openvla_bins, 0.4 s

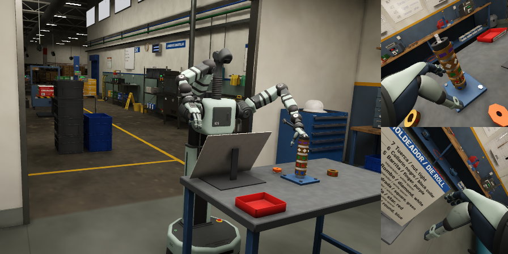R 21 -9 1638, -5 99 16, 49 16 -85, 81, tips 13 -10 103, 18 89 104, 3 90 105, -11 90 102. L 618 108 1851, -37 92 -15, -43 -3 90, 76, tips 13 5 105, 20 -84 105, 5 -84 105, -8 -34 55. Base. Camera 546, 5 -99 -16

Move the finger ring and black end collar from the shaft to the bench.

128 128 128 128 128 128 255 128 128 128 128 128 128 128 128 128 128 128 128 144 110 114 124 71 145 243 128 128 128 128 128 128 128 128 128 128 128 128 128 128 128
